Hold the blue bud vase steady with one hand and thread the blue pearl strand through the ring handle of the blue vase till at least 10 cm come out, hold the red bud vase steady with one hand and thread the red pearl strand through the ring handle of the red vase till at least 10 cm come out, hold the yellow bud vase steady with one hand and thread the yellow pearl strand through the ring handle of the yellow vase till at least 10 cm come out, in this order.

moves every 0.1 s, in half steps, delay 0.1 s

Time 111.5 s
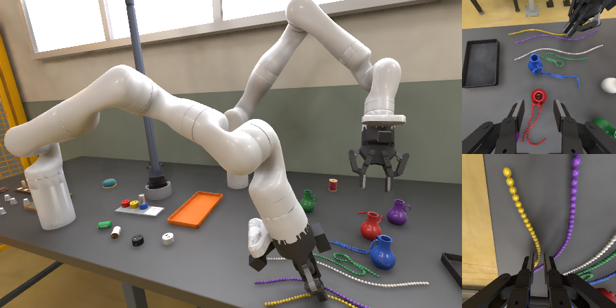C516 R539595333541591496510500599012e445498379 L593565379478587455410500544046e564443450

hold
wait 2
R500496500
R500488500
R500474500
R500460500
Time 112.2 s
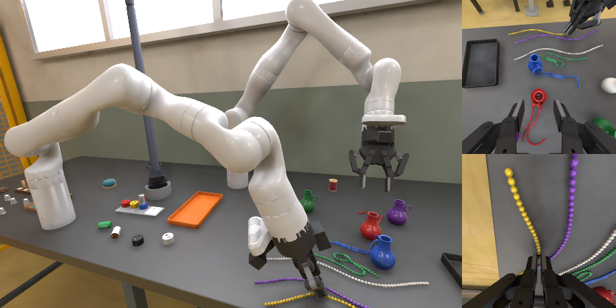C516 R539594333541591496510500599004e445497379 L593565379478587455410500544046e564443450

R498446501504498498500
R496430500506496495500
R492420497510496493500
R491410500516494491500
R491408500517492488500 L495500504502500499500
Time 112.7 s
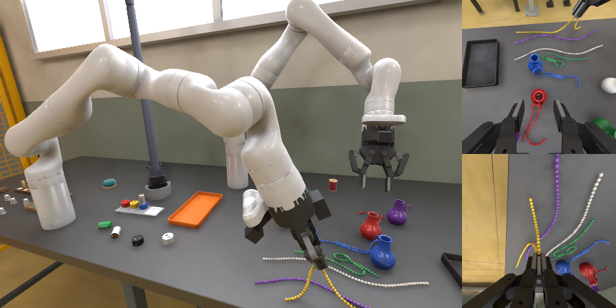C516 R538576333545589502507494600004e441488377 L593565379478587455410500544046e564443450

R490404498517492488500e467470465 L487500510505500496500
R490408498515492489500e472480467 L472498517512500492500
R493416499513492490500e475488469 L455498527519502489500
R495428498510494493500 L441498535522502486500
R496440500507496497500 L433500541526502484500
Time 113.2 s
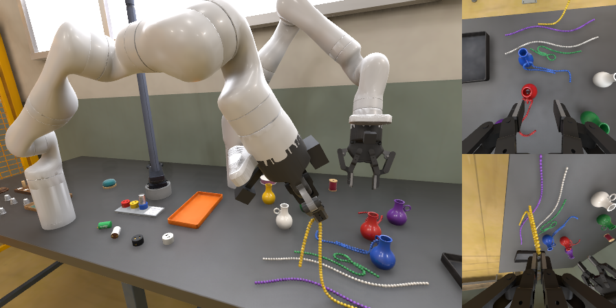C516 R536550333553583517499481598004e432479368 L585564384483592465411501545046e556438449

R498452501 L429498543529502482500
R497460499502500499500 L432498544529502482500
R497468503 L437498541528502485500
R495470504 L442498537525502487500
R494472505 L445498533525502487500
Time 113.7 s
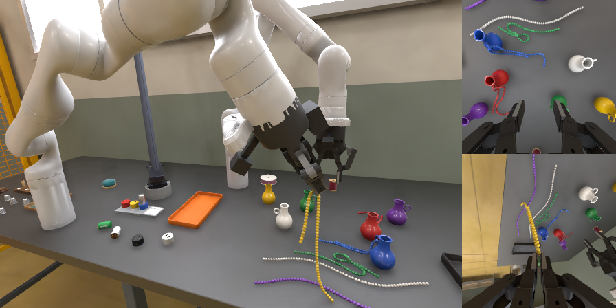C516 R535538333554582520498478598004e430479365 L567564395497599489412502547046e533430445

R490472507 L445498533525502487500
R485470511 L444498536525502487500
R481468515 L442498537525502487500
R474462520 L438500539527502486500
R468462525 L436500538527502486500
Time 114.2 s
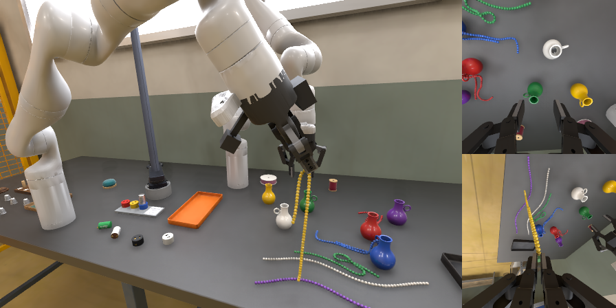C516 R530530336554582520498478598004e426471368 L551564405509599511413502549046e519428444

R463456530 L433500541529502487500
R454452534 L434502543531502486500
R446446537 L436504542528504485500e474512457
R443440543 L444508536523502488500
R439438545 L457512526518502492500
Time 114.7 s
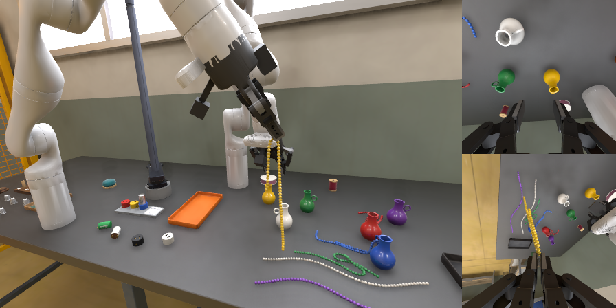C516 R518516345554582520498478598004e416453379 L533564417523591536414501551046e510429437

R438438543 L472512517514502496500
R441442544e448452545 L486510508508500499500
R448448541e454462540 L495504502
R457458530e460470529
R470470520e473482519 L500500500
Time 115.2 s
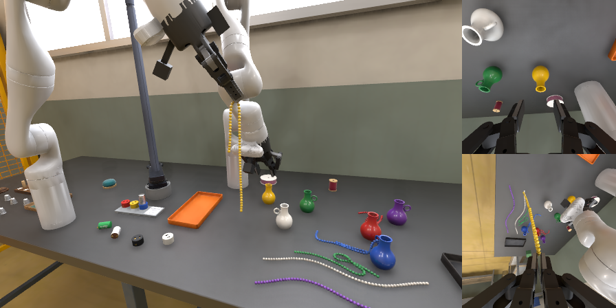C516 R502500357554582519498478598004e400438391 L528566420526586543414500552046e506432430

R482482513
R493492508
hold
hold
hold
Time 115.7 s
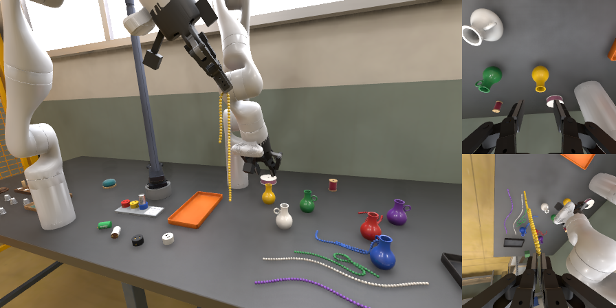C516 R498497360554582520498478598004e395435394 L528566420526587543414500552046e506432430

hold
hold
hold
hold
hold
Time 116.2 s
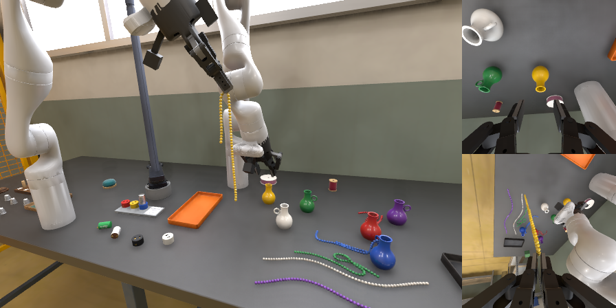C516 R498497359554582520498478598004e395435394 L528566420526587543414500552046e506432430

hold
hold
hold
L502506504
L504514509
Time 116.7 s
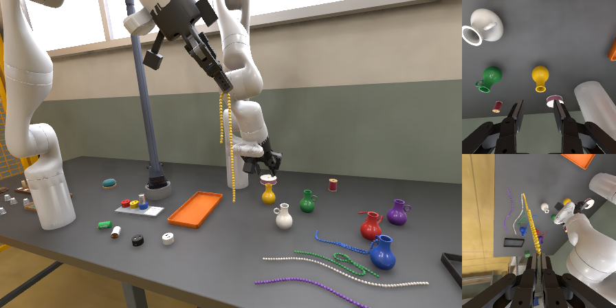C516 R499497359554582520498478598004e395435394 L528566420526587543414500552046e506432430

L507526516
L509534520
L511540524500502500500
L511540526
L512536521
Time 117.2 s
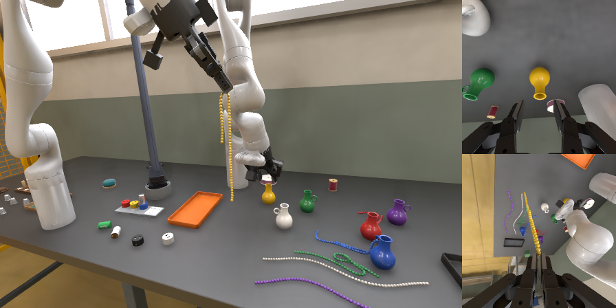C516 R499497359554582520498478598004e395435394 L530575425526586543415499552046e507434425

L509530516
L507522510
L503514507
L502510504
L502506504
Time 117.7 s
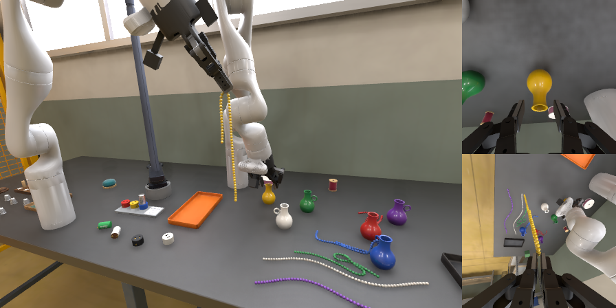C516 R499497359554582520498478598004e395435394 L532582429526586543415500552046e507438418

hold
hold
hold
hold
hold
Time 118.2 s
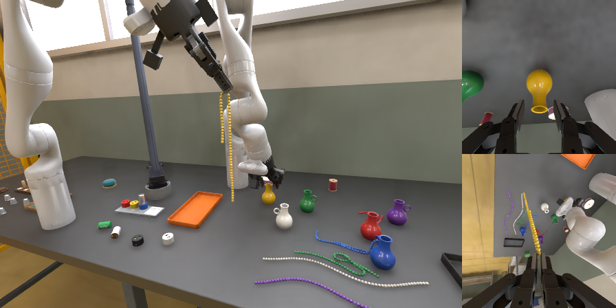C516 R499497359554582520498478598004e395435394 L532583429526586543415500552046e507438418

hold
hold
hold
hold
hold
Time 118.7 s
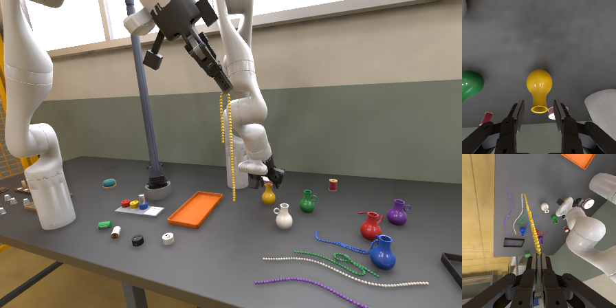C516 R499497359554582520498478598004e395435394 L532583429526586543415500552046e507438418

L500500500500500500460
L500500500500500500460
L500500500500500500460
L500500500500500500462
hold
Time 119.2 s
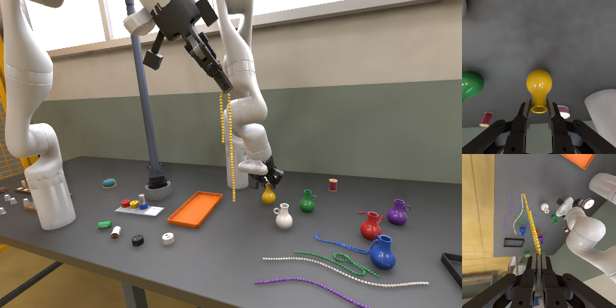C516 R499497359554582520498478598004e395435394 L532583429526586543415500552024e507438418

hold
hold
L500494500
L500486500
L500472500
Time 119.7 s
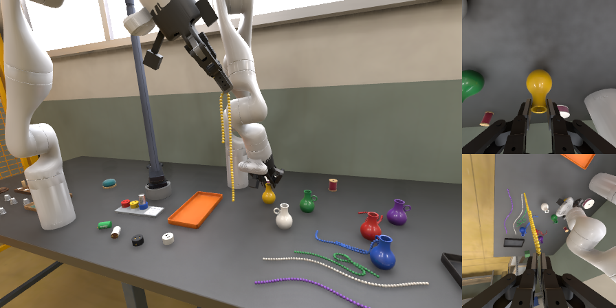C516 R499497359554582520498478598004e395435394 L532582429526587543415500553024e507438418

L500458500
L501442497
L499432494501498502500
L496438486500494509500
L494452476500488515500
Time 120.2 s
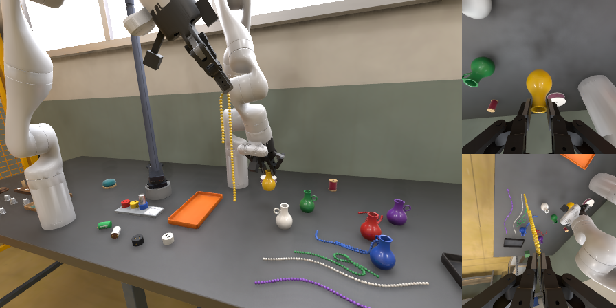C516 R499497359554582520498478598004e395435394 L532567428524587542414499552024e507431433

L491470460502482523500
L487488447502478530500
L485502441505474535500e554526445
L485506437502472539500
L484508435500470539500
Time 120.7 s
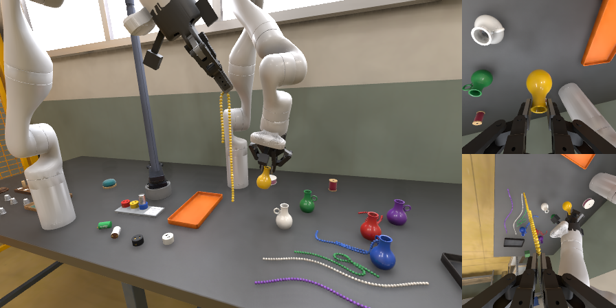C516 R499497359554582520498478598004e395435394 L529562415493589545409475534024e516432431

L485510432500470539500
L485510432500472539500
L485508432500472539500
L483508433500470539500
L483508433500470539500
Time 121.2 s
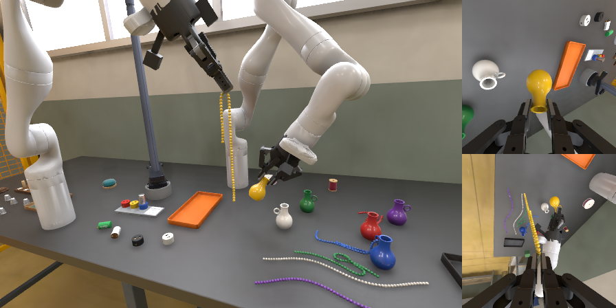C516 R499497359554582520498478598004e395435394 L524563396451578537418443511024e534443416

L483508433500470539500
L485508432500470539500
L485508432500472539500
L485506432500472539500e578578478
L481506434502472539500
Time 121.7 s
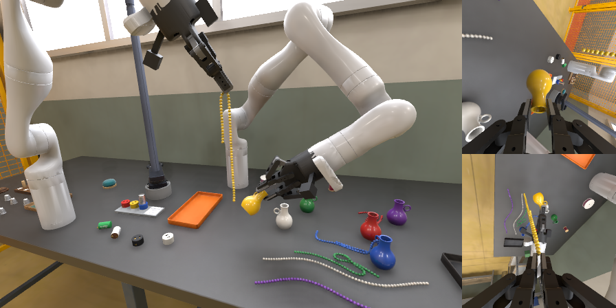C516 R499497359554582520498478598004e395435394 L520565378419554520443418492024e554461406

L480506436500472535500
L477508438500478529500
L475506443500484520500
L470506452501490513500
L472506462501494506500
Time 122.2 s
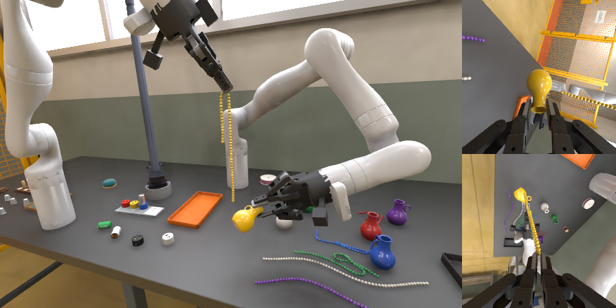C516 R499497359554582520498478598004e395435394 L514566361405531503468407483024e566478401

L478504475
L484502483
L493500490
hold
L500500500498500501500
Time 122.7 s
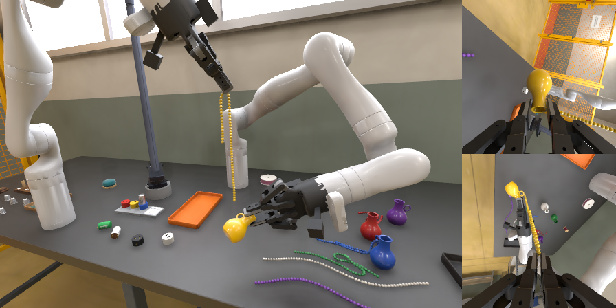C516 R499497359554582520498478598004e395435394 L509567356405530502470406482024e564481398

hold
hold
L499498503
R500502500 L497496503
R500504500 L493492503
R500506500 L489490505
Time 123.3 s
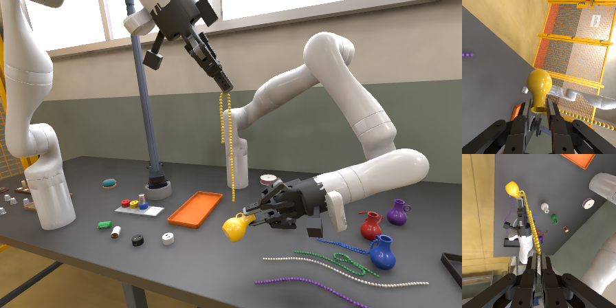C516 R499497359554582520498478598004e395435394 L509567356405530502470406483024e564481398

R500508500 L488490508
R500510500 L492490506
R500510500 L493492503
R500510500 L495494502
R500512500
